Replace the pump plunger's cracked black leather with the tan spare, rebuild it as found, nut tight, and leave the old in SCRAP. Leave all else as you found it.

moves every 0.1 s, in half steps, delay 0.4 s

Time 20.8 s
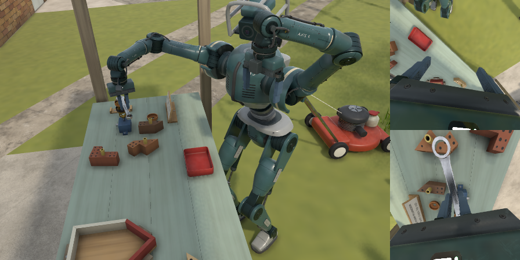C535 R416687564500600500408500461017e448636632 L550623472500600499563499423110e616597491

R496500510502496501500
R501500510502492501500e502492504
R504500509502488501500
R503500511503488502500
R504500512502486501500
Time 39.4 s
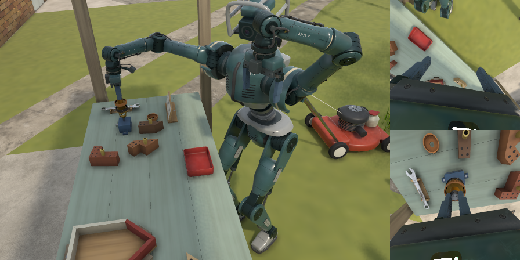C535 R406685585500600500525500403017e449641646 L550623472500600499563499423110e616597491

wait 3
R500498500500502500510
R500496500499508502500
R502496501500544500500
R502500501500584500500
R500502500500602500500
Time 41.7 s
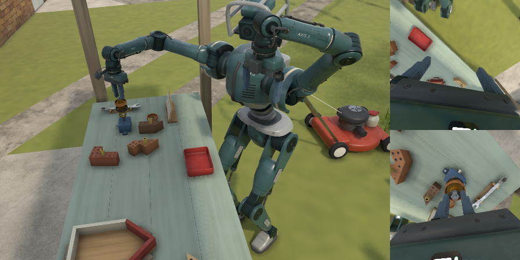C535 R406685585500600500416500554027e450639645 L550623472500600499563499423110e616597491

R500500500500606500500e503490499
R500500500500606500500
R500500500500608500500
R500500500500608500500
R500500500500606500500
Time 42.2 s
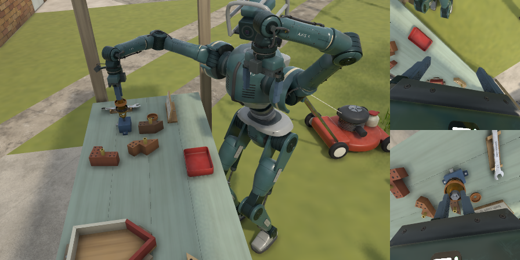C535 R406685585500600500511500599027e450638646 L550623472500600499563499423110e616597491

R500500500500606500500e503490499
R500500500500608500500
R500500500500600500486
R500502500500562500500
R500500500500514500500
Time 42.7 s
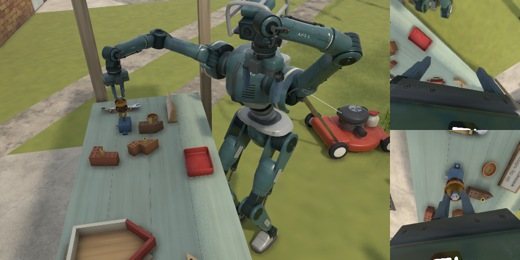C535 R406685585500600500590500544027e451636645 L550623472500600499563499423110e616597491

R500500500500458500500
R500500500500416500500
R500500500500396500495e500502500
R500500500500392500500
R500500500500394500500
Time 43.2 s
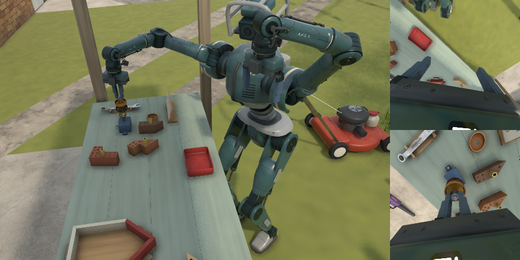C535 R406685585500600500598500479017e451635645 L550623472500600499563499423110e616597491

R500498500500394500500
R500498500500392500500
R500498500500392500500e500500500
R500498500500394500500
R500498500500394500500
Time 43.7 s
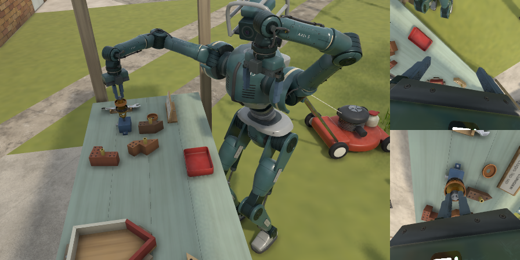C535 R406685585500600500577500564017e451636645 L550623472500600499563499423110e616597491

R500498500500392500500
R500498500500392500500
R500498500500394500500e500500500
R500498500500394500500
R500498500500392500500
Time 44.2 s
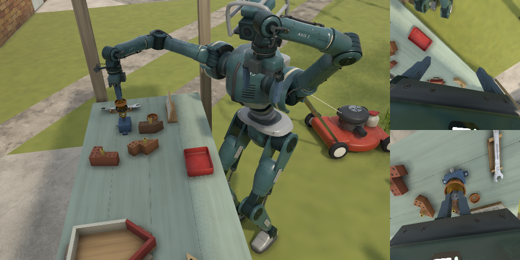C535 R406685585500600500487500599017e450638646 L550623472500600499563499423110e616597491

R500496500500392500500
R500496500500392500500
R500496500500394500500e502498501
R500496500499394502500
R500496500500392500500
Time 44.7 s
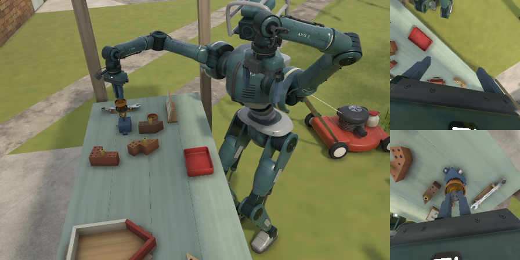C535 R406685585500600500409500541017e450639646 L550623472500600499563499423110e616597491

R500496500500392500500
R500496500500394500500
R500496500500394500500e502496501
R500496500499392502500
R500496500500392500500
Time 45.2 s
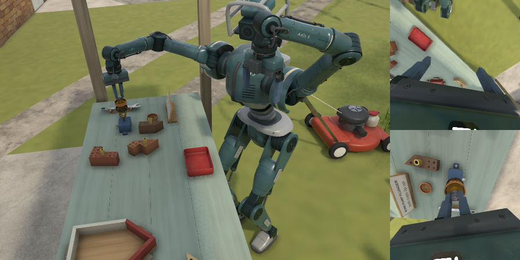C535 R406685585500600500416500445017e450640646 L550623472500600499563499423110e616597491

R500496500500400500500
R500496500500438500500
R500496500500478500500
hold
hold
